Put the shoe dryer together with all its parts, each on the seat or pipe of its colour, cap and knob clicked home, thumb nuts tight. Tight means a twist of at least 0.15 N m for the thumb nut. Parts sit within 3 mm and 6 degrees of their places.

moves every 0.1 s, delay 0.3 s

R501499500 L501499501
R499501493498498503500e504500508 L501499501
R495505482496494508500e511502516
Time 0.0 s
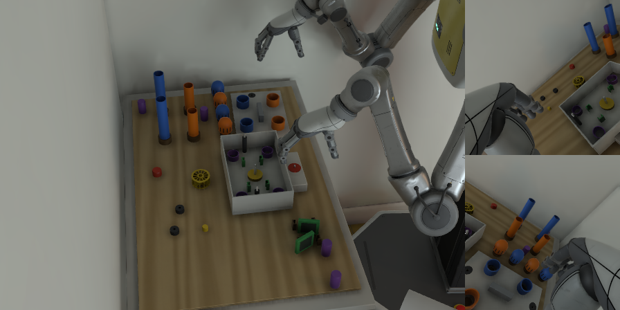C543 R533771645500600500400500499104t509490633i525612635m507613635r489613631e609787670 L544763528500600500600500501104t509510633i525388635m506387635r489387631e615779497

R494507474494491512500e518506510
R495506471493490512500e522508501
R498505470492491512500e524508496
R501504470491491512500e523507501
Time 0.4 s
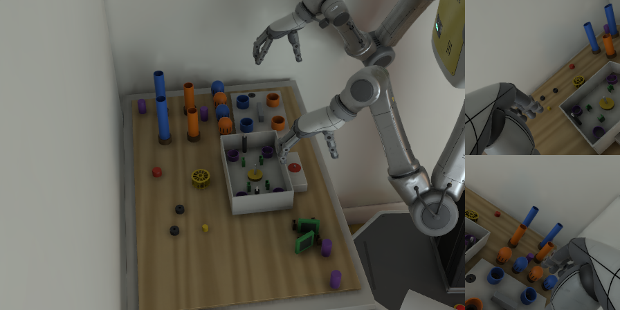C543 R531773639493600497401493493104t509490633i525612635m507613635r489613631e611787673 L544763528500600500600500501104t509510633i525388635m506387635r489387631e615779497

R503503471491491511500e521506507
R505502472490492511500e520503510
R508502473490492510500
R510501473490492510500
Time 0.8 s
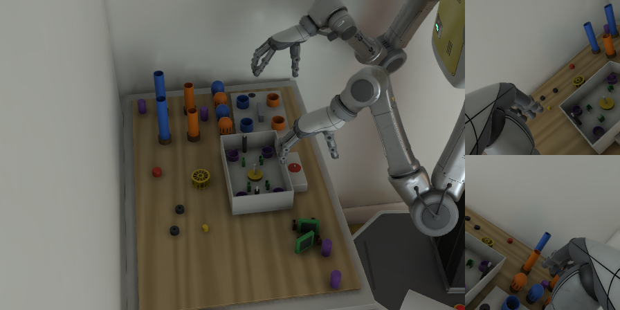C543 R530775626477596484405474481104t509490633i525612635m507613635r489613631e620790673 L544763528500600500600500501104t509510633i525388635m506387635r489387631e614779497

R513500473488492510500
R516500473487493510500
R520500476487494509500
R522500479487494508500e530501507
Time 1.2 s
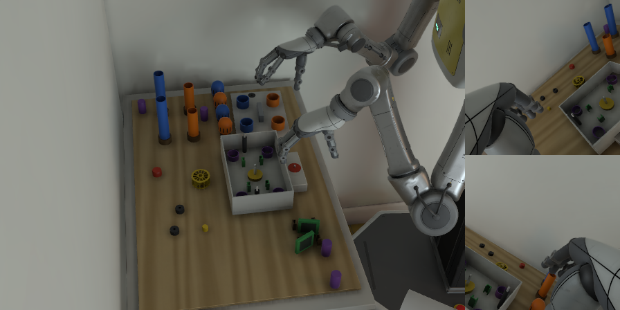C543 R532775613467588467413458475104t509490633i525612635m507613635r489613631e629792675 L544762528500600500600500501104t509510633i525388635m506387635r489387631e614779497

R526503483486495507500e534499513
R531508487485496506500e545498505
R533514496487499503500e553496500
R533522506490502499500
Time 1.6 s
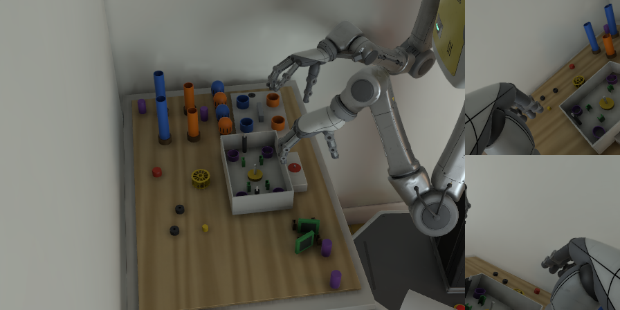C543 R541775602460576449421443477104t509490633i525612635m507613635r489613631e644794674 L544763528500600500600500501104t509510633i525388635m506387635r489387631e614779497

R530529515494504495500
R526532521497506492500
R522532524500506491500
R519531524503506490500
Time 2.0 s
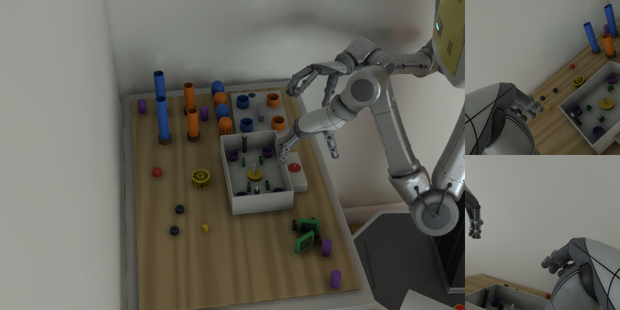C543 R554782601458565437423438488104t509490633i525612635m507613635r489613631e666792675 L544762528500600500600500501104t509510633i525388635m506387635r489387631e614779497

R518530525504506490500
R519530525504505489500
R520530527505505489500
R521529528506505489500
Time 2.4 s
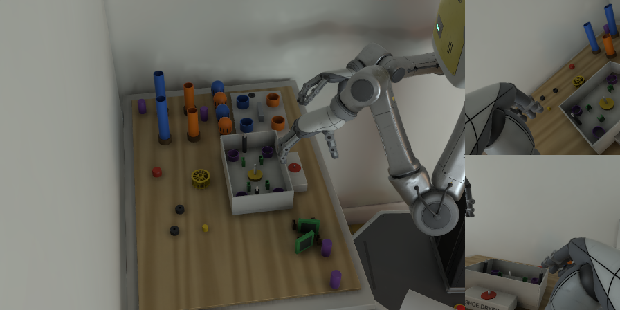C543 R563796611461571441414449495104t509490633i525612635m507613635r489613631e683787675 L544763528500600500600500501104t509510633i525388635m506387635r489387631e614779497

R522528528506505488500
R523527527506505488500
R524525526506505488500
R524523525506505489500
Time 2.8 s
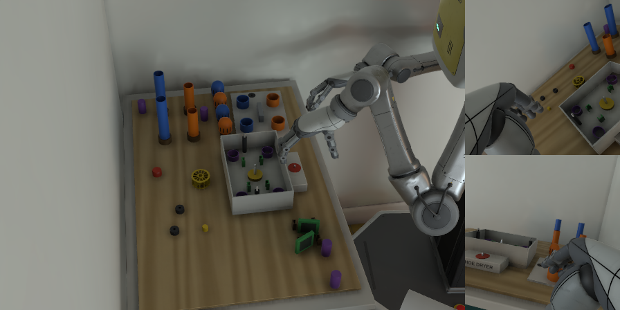C543 R572810623470581449407464499104t509490633i525612635m507613635r489613631e693782677 L544762528500600500600500501104t509510633i525388635m506387635r489387631e614779497

R526523527506505489500
R529523529506505488500
R529521527506505488500
R528518525506504488500
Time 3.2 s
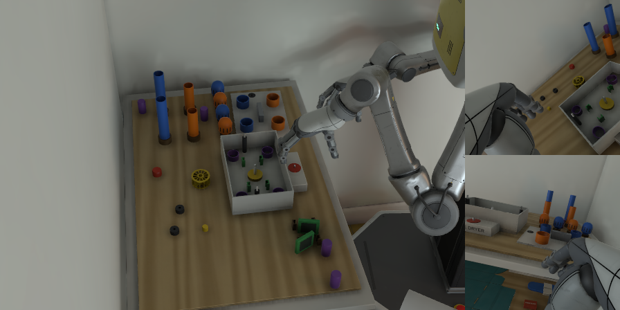C543 R583821635481589458402481504104t509490633i525612635m507613635r489613631e701777678 L544762528500600500600500501104t509510633i525388635m506387635r489387631e614779497

R520512517504503492500
R509505508502501497500
R502501502501500499500
hold
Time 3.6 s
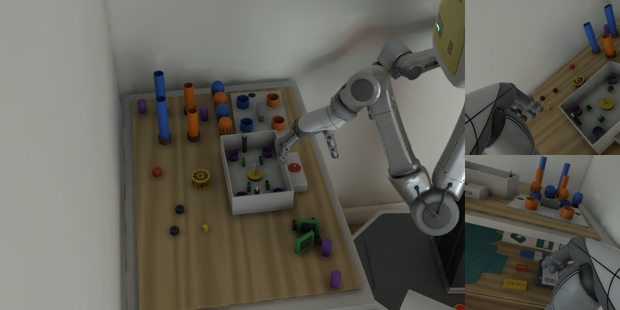C543 R596830647494594466400497510104t509490633i525612635m507613635r489613631e708772680 L544762528500600500600500501104t509510633i525388635m506387635r489387631e614779497

hold
B502500495
B509501483
B517503467
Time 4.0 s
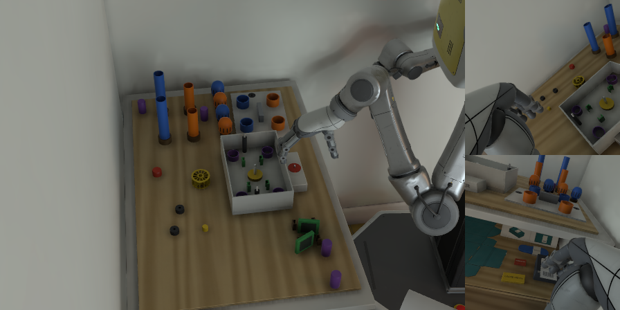C543 R597831648496594467401499510104t509490633i525612635m507613635r489613631e709771680 L544763528500600500600500501104t509510633i525388635m506387635r489387631e614779497

B525503453
B531503441
B535504434
B536505431
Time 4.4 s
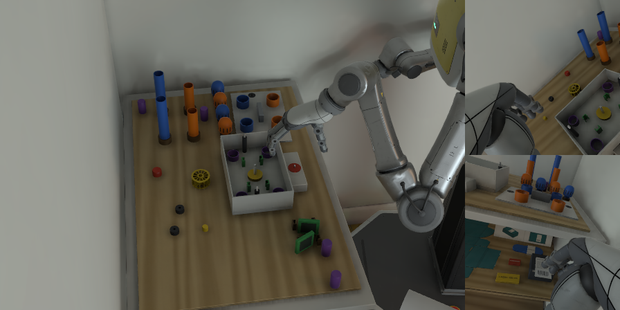C543 R596830652493594468401498517104t509490633i525612635m507613635r489613631e709771677 L535762536500600500600500494104t509510633i525388635m506387635r489387631e606779499

B534505433
B531504439
B525503450
B519502463
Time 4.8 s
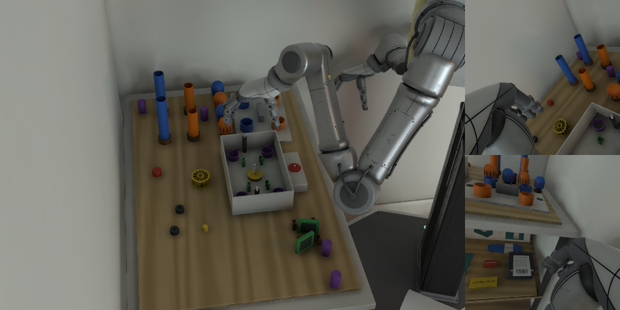C543 R592831664487594469407499536104t509490633i525612635m507613635r489613631e709771666 L509763563500600500597499475104t509510633i525388635m506387635r489387631e574779511

B511501479
R502499498
hold
hold
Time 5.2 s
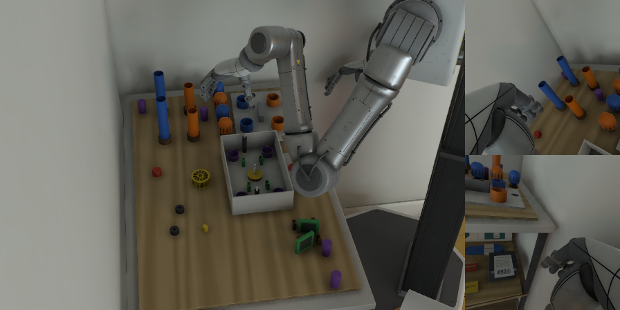C543 R592831672483594471413499549104t509490633i525612635m507613635r489613631e708771657 L496762584500600500592500462104t509510633i525388635m506387635r489387631e550779525

hold
hold
hold
hold
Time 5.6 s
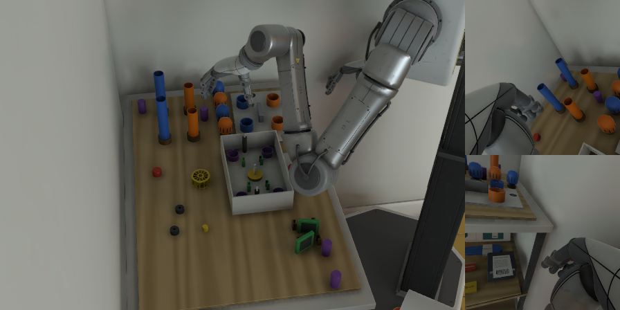C543 R592830672483594472413499549104t509490633i525612635m507613635r489613631e708770656 L496762584500600500592500461104t509510633i525388635m506387635r489387631e549779526

hold
hold
hold
Lm500501500
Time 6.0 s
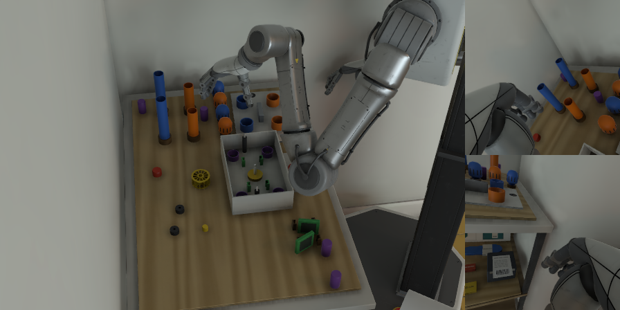C543 R592831672483594472413499549104t509490633i525612635m507613635r489613631e708771656 L496762584500600500592500461104t509510633i525388635m506387635r489387631e549779526

Li498500500m499513501r500507501
Li495500500m499546486r499535497
Li493500500m499557464r500565471
Li494500500m501547451r500557448
Lm501521463r503530446
Lm501506484r501506468
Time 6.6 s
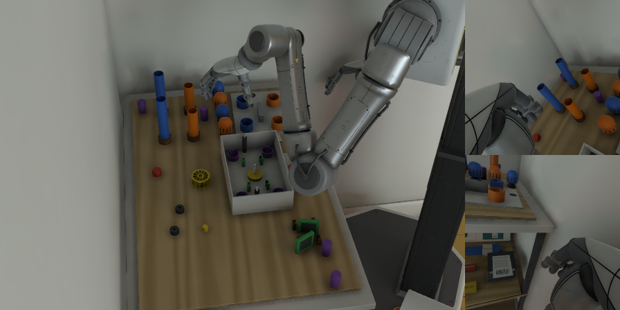C543 R592831672483594472413499549104t509490633i525612635m507613635r489613631e708771656 L496762584500600500592500461090t509510633i521388635m506420629r488411631e549779526

Lm501502493
Lm500500495
hold
hold
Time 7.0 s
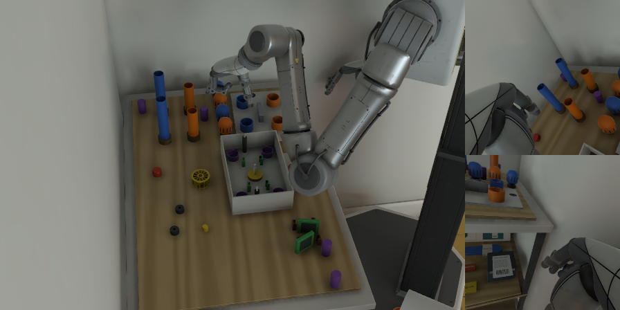C543 R592831672483594472413499549104t509490633i525612635m507613635r489613631e708771656 L496762584500600500592500461073t509510633i517388634m506453585r489456574e549779526

L490501508500503500500t500497501i499506501
L478502518500505500500t501493501i499509501
L468503525500507500500t502490501i500511501
L463503530500509500500t502489500i500510500
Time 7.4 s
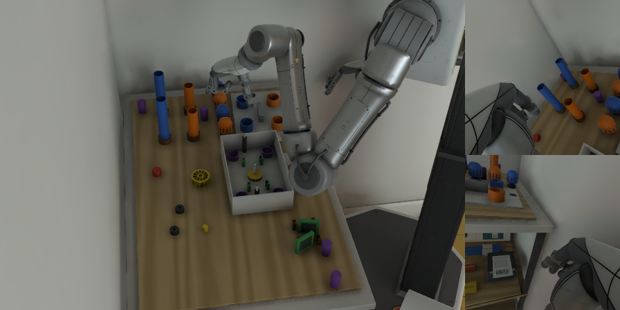C543 R592831672483594472413499549104t509490633i525612635m507613635r489613631e708771656 L496762584500600500592500461074t509510633i517388634m506453580r489457572e549779526

L460503532501510501500t501491500i500510500
L460503533501510501500t502491500i500511500
L460503533501509501500t502491500i500511500
L459502534501509501500t502490500i500511500
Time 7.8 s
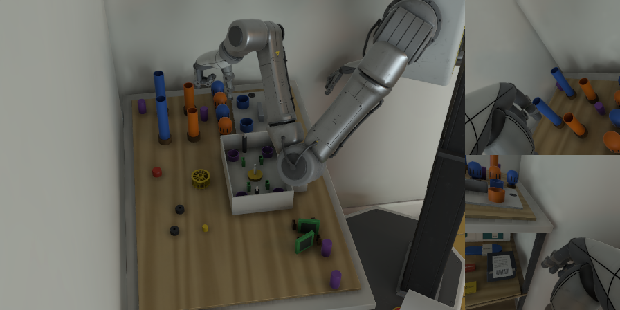C543 R592831672483594472413499549104t509490633i525612635m507613635r489613631e708771656 L483763595501600499588499452057t510500634i516400635m506453580r489457572e540775532

L459503534501510501500t502491500i500505500
L459503533501510501500t502491500i500505500
L459503533501510501500t500499500i501505500r500500499
L460504533501510501500t501486498i502519497m500500497r500500497
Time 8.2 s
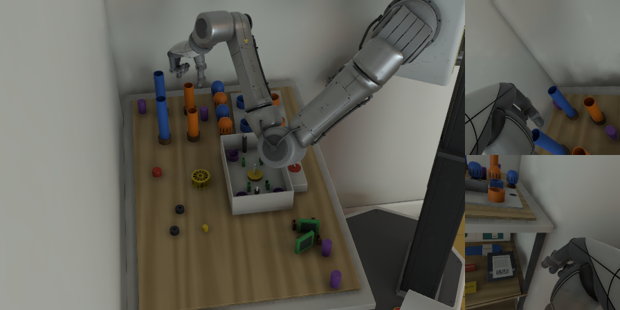C543 R592831672483594472413499549104t509490633i525612635m507613635r489613631e708771656 L463765612501600499578498438036t512487634i516416635m506453580r489457572e526765543

L461509532501510502500t500502500i500502500m501500500r501500500
L462515531501509502500t500499500m500500501r500500501
L465524529501506501500t500502500
L469531526501503501500t500499500
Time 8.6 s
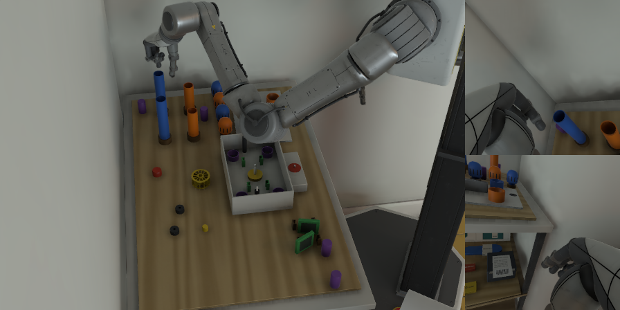C543 R592831672483594472413499549104t509490633i525612635m507613635r489613631e708771656 L447767625502600499569498428026t514480634i517423635m506453580r489456571e518757551

L475540520501502502500
L482545514
L489549508
L494548503
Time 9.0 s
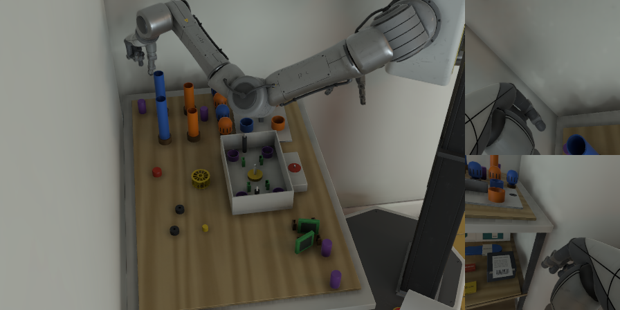C543 R592831672483594472413499549104t509490633i525612635m507613635r489613631e708771656 L432777638502600499562498421025t514478634i517421635m507453580r489456571e512748565

L498541500
L501531499
L502517498
hold
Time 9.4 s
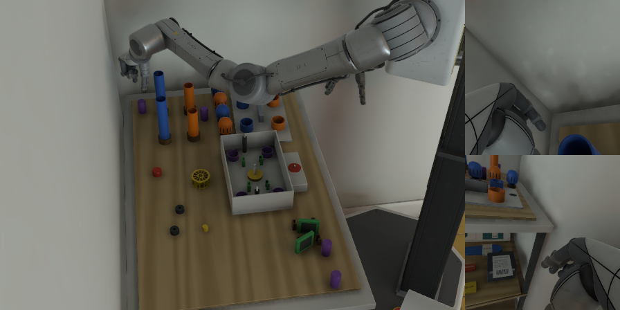C543 R592831672483594472413499549104t509490633i525612635m507613635r489613631e708770656 L426797643501600499561499421026t514479634i517421635m507453580r489456572e513746574

L502500498
hold
hold
hold
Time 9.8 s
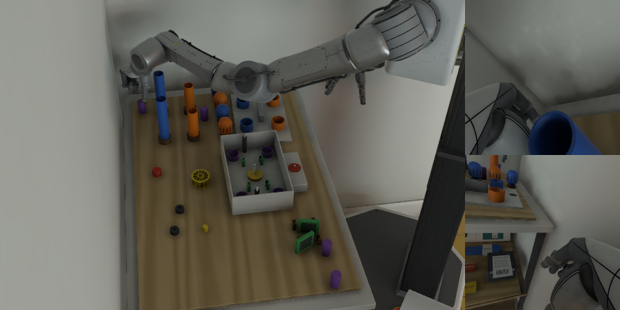C543 R592831672483594472413499549104t509490633i525612635m507613635r489613631e708770656 L425806643500600499561499421026t514479634i517421635m507453580r489456572e514747577

L503499498
L504498497
hold
hold
hold
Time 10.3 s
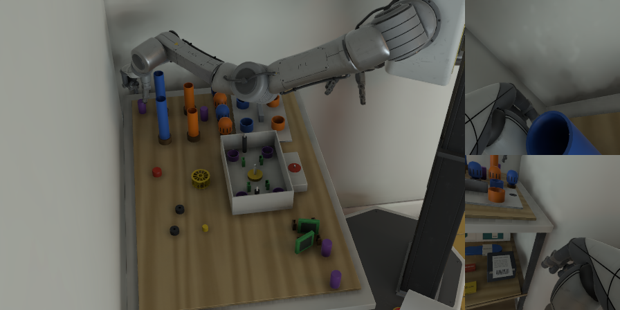C543 R592831672483594472413499549104t509490633i525612635m507613635r489613631e708770656 L426805643500600499561499421026t514479634i517421635m507453580r489456572e514748576

L501506499t500497500i499503500
L500512499501499500500t501495500i500505500
L501512499i500505500
L502509498t501496500i500505500
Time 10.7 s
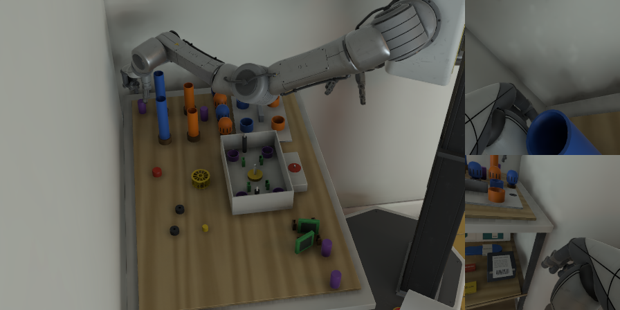C543 R592831672483594472413499549104t509490633i525612635m507613635r489613631e708770656 L426806643500600499561500421025t514478634i517421635m507453580r489456572e514748576

L502507498500500500500t501497500i500505500
L502505498t501497500i500505500
L502502499t501497500i500506500
Lt501497500i500505500
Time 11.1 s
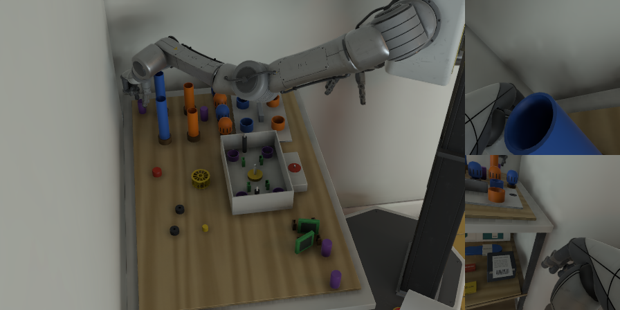C543 R592831672483594472413499549104t509490633i525612635m507613635r489613631e708770656 L425811643500600500562500422017t515473634i517426636m507453580r489456572e515748578

Lt500497500i500506500
Lt500499500i500503499
Lt500493498i501508497m500500498r500500498
L503497498t501487496i502513495m500500496r500500497
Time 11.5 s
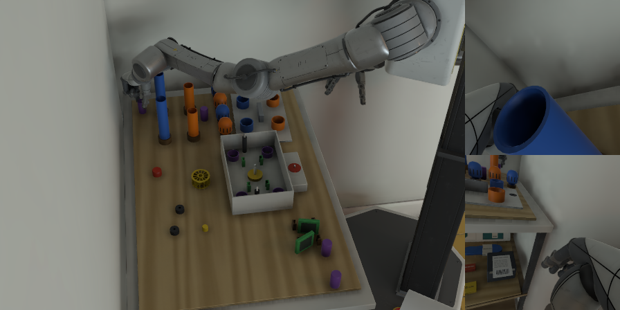C543 R592831672483594472413499549104t509490633i525612635m507613635r489613631e708770656 L425812643500600500562500422012t515470634i517432636m507453580r489456572e515747579

L503488498t501485496i502513496r500500497
L502478498t501485496m500500497r500500497
L502466498t501486496m500500497r500500497
L502457499t501486497i502513496m500500497r500500497
